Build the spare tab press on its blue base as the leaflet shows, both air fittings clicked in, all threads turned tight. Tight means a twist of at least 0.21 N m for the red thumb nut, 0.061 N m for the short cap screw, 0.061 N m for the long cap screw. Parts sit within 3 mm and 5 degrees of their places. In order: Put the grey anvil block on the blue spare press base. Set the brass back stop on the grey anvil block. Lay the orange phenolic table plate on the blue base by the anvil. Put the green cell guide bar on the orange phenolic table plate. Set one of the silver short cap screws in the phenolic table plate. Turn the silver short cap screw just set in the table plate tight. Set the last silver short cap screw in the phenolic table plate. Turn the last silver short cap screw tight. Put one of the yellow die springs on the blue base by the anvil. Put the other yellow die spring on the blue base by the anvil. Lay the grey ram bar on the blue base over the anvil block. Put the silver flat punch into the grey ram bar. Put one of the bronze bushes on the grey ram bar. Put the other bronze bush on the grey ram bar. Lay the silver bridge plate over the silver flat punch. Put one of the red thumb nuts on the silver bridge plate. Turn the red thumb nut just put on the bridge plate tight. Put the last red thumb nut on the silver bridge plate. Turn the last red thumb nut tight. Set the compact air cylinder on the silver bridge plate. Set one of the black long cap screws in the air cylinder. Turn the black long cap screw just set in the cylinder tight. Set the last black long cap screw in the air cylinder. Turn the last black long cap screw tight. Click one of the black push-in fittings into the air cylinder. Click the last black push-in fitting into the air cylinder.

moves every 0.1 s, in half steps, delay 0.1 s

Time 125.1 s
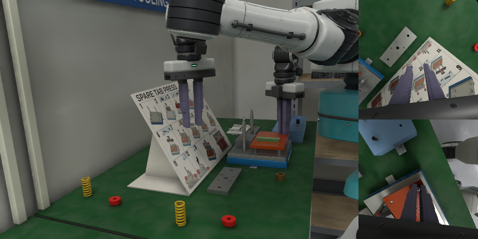C512 R587575513501600500542500409007e637491566 L506550457500600500410500455026e507484382

R500500500500610500500
R500500500500610500500
R500500498500608500500
R500500498500608502500
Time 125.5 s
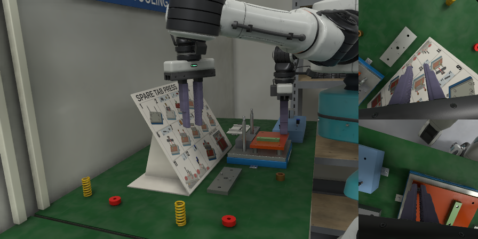C512 R587575514500600501462501408007e637490566 L506550457500600500410500455026e507485382

R500500498500610502500
R500500498500610500500
R500500498500610500500e498498500
R500500498500608502500
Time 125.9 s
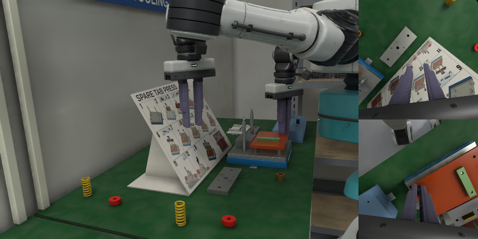C512 R587575514501600501406501466007e637492566 L506550457500600500410500455026e507485382

R498500496500608502500
R498500496498610502500
R498500496498610502500e502498500
R498500498500610502500
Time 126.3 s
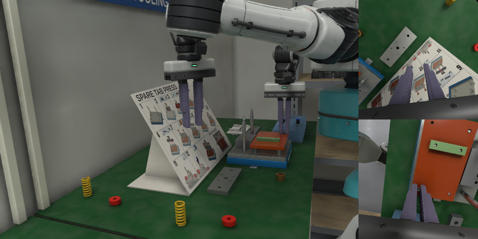C512 R587575514501600501411500546007e637492566 L506550457500600500410500455026e507484382

R498500498500610502500
R498500498500608502500
R496500498500608502500
R496500498500610502500
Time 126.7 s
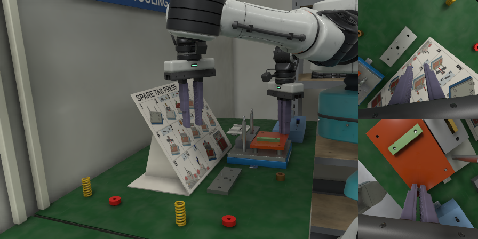C512 R587575514501600501473500596007e637492566 L506550457500600500410500455026e507485382

R496500500500610502500
R498500500500610502500e502502502
R498500500500610502500
R498500500500610502500
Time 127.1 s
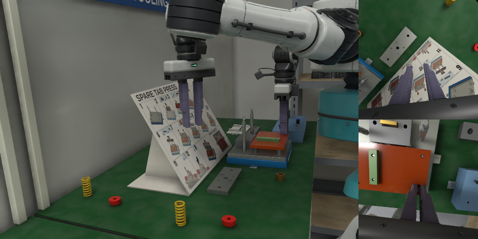C512 R587575514501600500553499585006e638494566 L506550457500600500410500455026e507484382

R500500500500610500500e502498502
R500500498498610500500 Le500506500
R500500498500610500500
R500500498500610500500
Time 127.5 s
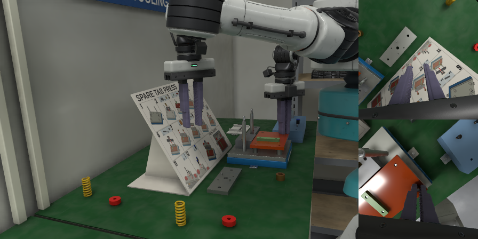C512 R587575514500600500598500519007e638494567 L506550457500600500410500455026e507484382

R498500500500608500500e500500500
R498500500500574500500
R498500500500530500500
hold
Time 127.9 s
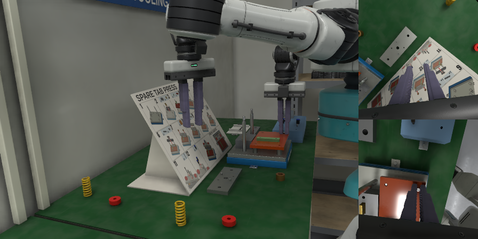C512 R587575513500600500590500457007e638495567 L506550457500600500410500455026e507484382

hold
R500500500500500500510
R500500500500500500508
hold
hold
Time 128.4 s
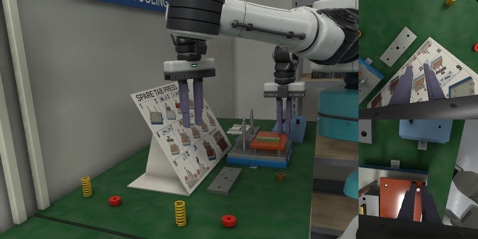C512 R587575513500600500590500456017e638495567 L506550457500600500410500455026e507484382

R500500500500482500500
R500500500500438500500
R500500500500402500500
R500500502500390500500
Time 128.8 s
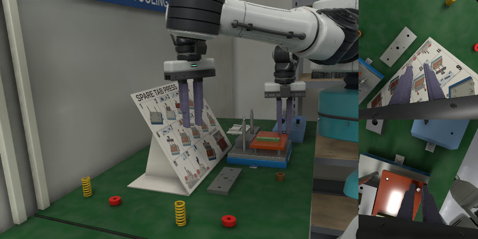C512 R587575513500600500599500486015e638495567 L506550457500600500410500455026e507484382

R500500502500388500500e502490502
R500500500498388500500
R500500498498388500500
R500500500500388502500
